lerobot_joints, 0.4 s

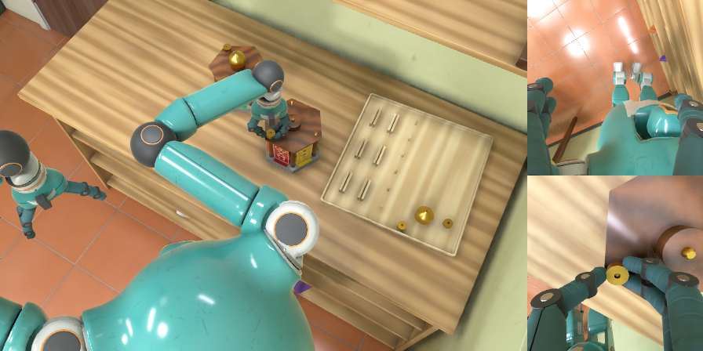R joints 129 -9 114 122 83 85 -156, 393 -357 144, 0 1 -100, -32 -95 -1, 16, tips 0 -17 145, 12 16 146, -12 17 146. L joints 131 72 -58 121 -47 106 -1, 300 146 377, 0 0 -100, 0 -100 0, 126, tips 0 75 145, 12 -74 147, -12 -74 147. Torso joints 437. Base. Camera -225 -51 1257, 41 -19 -89, -47 -88 -3
{"right_j1.pos": 128.6, "right_j2.pos": -9.1, "right_j3.pos": 114.3, "right_j4.pos": 121.7, "right_j5.pos": 82.8, "right_j6.pos": 84.9, "right_j7.pos": -155.7, "right_grip.pos": 13, "right_thumb_x.pos": 0.0, "right_thumb_y.pos": -16.7, "right_thumb_z.pos": 144.8, "right_index_x.pos": 11.5, "right_index_y.pos": 16.2, "right_index_z.pos": 145.8, "right_middle_x.pos": -11.5, "right_middle_y.pos": 16.9, "right_middle_z.pos": 146.1, "left_j1.pos": 130.6, "left_j2.pos": 71.6, "left_j3.pos": -58.0, "left_j4.pos": 120.6, "left_j5.pos": -46.8, "left_j6.pos": 106.0, "left_j7.pos": -1.1, "left_grip.pos": 100, "left_thumb_x.pos": 0.0, "left_thumb_y.pos": 75.1, "left_thumb_z.pos": 145.4, "left_index_x.pos": 11.5, "left_index_y.pos": -74.1, "left_index_z.pos": 146.5, "left_middle_x.pos": -11.5, "left_middle_y.pos": -74.1, "left_middle_z.pos": 146.5, "t1.pos": 436.7, "forward.pos": 0.0, "left.pos": 0.0, "turn_left.pos": 0.0}

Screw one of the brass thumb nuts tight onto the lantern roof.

{"right_j1.pos": 126.7, "right_j2.pos": -9.5, "right_j3.pos": 111.6, "right_j4.pos": 122.0, "right_j5.pos": 83.9, "right_j6.pos": 87.7, "right_j7.pos": -106.4, "right_grip.pos": 1, "right_thumb_x.pos": 0.0, "right_thumb_y.pos": -6.8, "right_thumb_z.pos": 141.8, "right_index_x.pos": 11.5, "right_index_y.pos": 10.1, "right_index_z.pos": 143.8, "right_middle_x.pos": -11.5, "right_middle_y.pos": 9.0, "right_middle_z.pos": 144.2, "left_j1.pos": 130.8, "left_j2.pos": 71.6, "left_j3.pos": -57.9, "left_j4.pos": 120.6, "left_j5.pos": -46.6, "left_j6.pos": 106.2, "left_j7.pos": -1.0, "left_grip.pos": 100, "left_thumb_x.pos": 0.0, "left_thumb_y.pos": 75.2, "left_thumb_z.pos": 145.4, "left_index_x.pos": 11.5, "left_index_y.pos": -74.1, "left_index_z.pos": 146.5, "left_middle_x.pos": -11.5, "left_middle_y.pos": -74.1, "left_middle_z.pos": 146.5, "t1.pos": 435.8, "forward.pos": -0.1, "left.pos": 0.0, "turn_left.pos": 0.0}
